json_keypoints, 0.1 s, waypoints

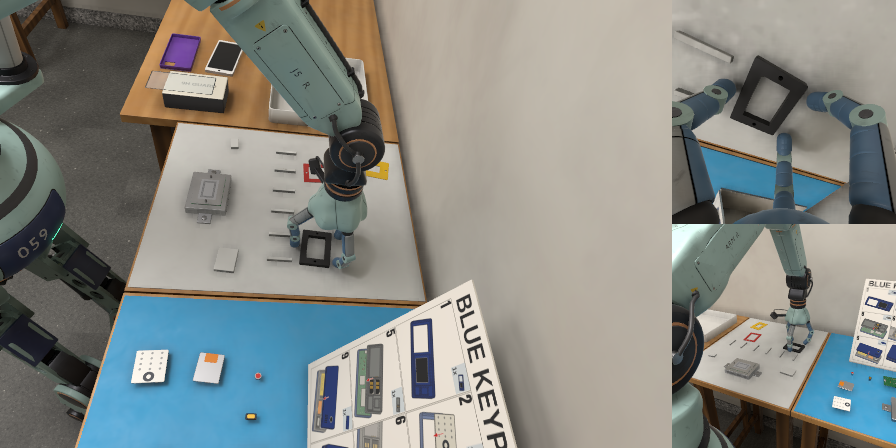R 517 153 18, 0 -1 -100, 97 23 0, 69, tips 0 -60 146, 29 17 147, -29 17 146. Base. Camera 563 -304 638, -6 63 -77, 95 27 15
{"arm": {"points": [517.0, 153.5, 137.7, 473.5, 142.3, 17.9, 559.9, 162.9, 17.5], "thumb": [0.0, -59.5, 146.5], "index": [29.1, 17.2, 146.6], "middle": [-29.1, 17.2, 146.4]}, "base": [0.0, 0.0, 0.000]}

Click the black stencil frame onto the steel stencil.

{"arm": {"points": [517.1, 153.6, 138.3, 478.5, 143.2, 18.4, 555.6, 162.2, 18.2], "thumb": [0.0, -44.6, 146.5], "index": [24.1, 14.2, 147.6], "middle": [-25.1, 14.2, 147.4]}, "base": [-0.7, -0.4, 0.000]}
